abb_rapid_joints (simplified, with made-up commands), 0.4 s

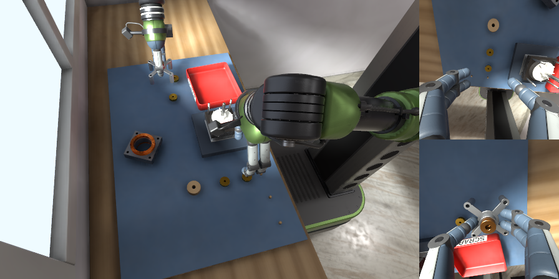R joints 9 23 66 40 -91 86, 604 -231 81, 0 0 -100, -9 -100 0, 37, tips 0 -27 145, 12 27 146, -12 27 146. L joints 0 2 107 41 -105 103, 472 152 165, 0 0 -100, 1 -100 0, 65, tips 0 42 145, 12 -41 146, -12 -40 146. Torso joints 700. Base. Camera 630 395 637, -16 -51 -84, -97 24 4
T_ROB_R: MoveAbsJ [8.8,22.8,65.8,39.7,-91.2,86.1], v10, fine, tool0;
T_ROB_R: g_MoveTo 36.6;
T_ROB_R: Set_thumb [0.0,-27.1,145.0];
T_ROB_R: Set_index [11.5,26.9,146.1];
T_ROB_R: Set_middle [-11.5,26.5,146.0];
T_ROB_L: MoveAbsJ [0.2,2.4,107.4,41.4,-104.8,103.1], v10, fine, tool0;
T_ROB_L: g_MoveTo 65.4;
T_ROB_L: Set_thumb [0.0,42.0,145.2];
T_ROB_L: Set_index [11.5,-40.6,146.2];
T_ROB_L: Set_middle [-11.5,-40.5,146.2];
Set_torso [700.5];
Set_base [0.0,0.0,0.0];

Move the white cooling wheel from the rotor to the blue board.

T_ROB_R: MoveAbsJ [8.8,22.8,65.9,39.7,-91.3,86.2], v10, fine, tool0;
T_ROB_R: g_MoveTo 21.7;
T_ROB_R: Set_thumb [0.0,-17.2,142.3];
T_ROB_R: Set_index [11.5,18.5,144.3];
T_ROB_R: Set_middle [-11.5,18.3,144.2];
T_ROB_L: MoveAbsJ [-14.7,4.6,105.3,38.4,-95.8,114.1], v300, fine, tool0;
T_ROB_L: g_MoveTo 66.0;
T_ROB_L: Set_thumb [0.0,41.8,145.2];
T_ROB_L: Set_index [11.5,-40.9,146.2];
T_ROB_L: Set_middle [-11.5,-40.8,146.2];
Set_base [0.0,-0.1,0.0];
